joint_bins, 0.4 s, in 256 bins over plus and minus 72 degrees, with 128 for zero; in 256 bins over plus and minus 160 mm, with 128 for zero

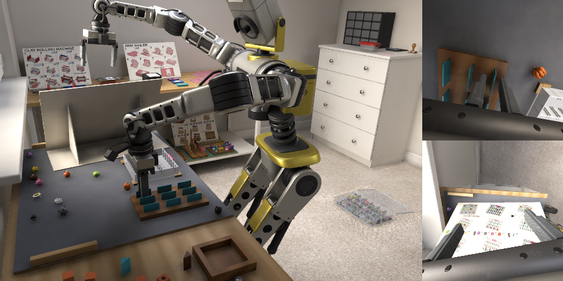R joints 125 29 -125 46 -59 92 74, 587 -318 317, 15 0 -99, -88 -45 -13, 110. L joints 104 42 -122 95 100 -67 58, 471 223 43, 0 0 -100, 18 -98 0, 24. Torso joints 362. Base. Camera 501 1127 551, -23 -90 -37, -97 24 1

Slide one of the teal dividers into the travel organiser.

128 128 128 128 128 128 128 255 128 128 128 128 128 128 128 0 128 128 128 128
